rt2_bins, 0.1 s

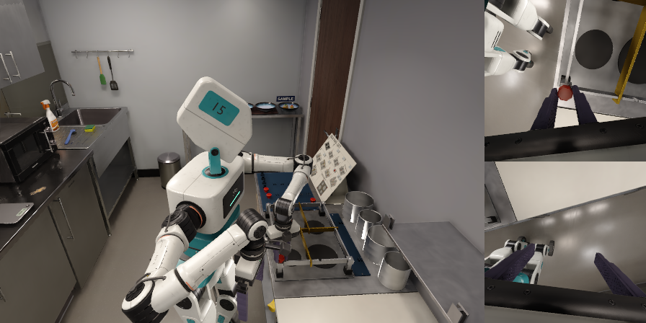R 329 -330 310, 0 0 -100, 0 -100 0, 128. L 338 24 113, 0 0 -100, 75 66 0, 31. Base. Camera 506 -867 1046, -31 82 -47, 94 35 -1

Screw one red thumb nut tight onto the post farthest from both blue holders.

0 128 128 128 128 128 128 0 128 128 128 127 128 89 212 128 128 128
